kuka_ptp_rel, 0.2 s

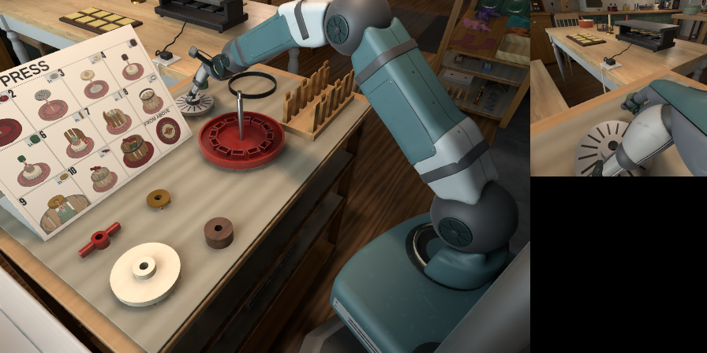R joints -8 45 78 5 54, 814 138 69, 35 54 -77, 84 -54 0, 72, tips 15 -12 123, 16 105 124, 6 44 75. Torso joints 486. Base. Camera -62 453 572, 61 -40 -68, -54 -84 0

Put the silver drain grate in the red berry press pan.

PTP_REL {A1 -0.04, A2 0.55, A3 0.83, A4 -1.37, A5 0.02}
GRIP(55.3)
SET_thumb({thumb_x 0.2, thumb_y 10.8, thumb_z 0.9})
SET_index({index_x -0.1, index_y -11.3, index_z 0.7})
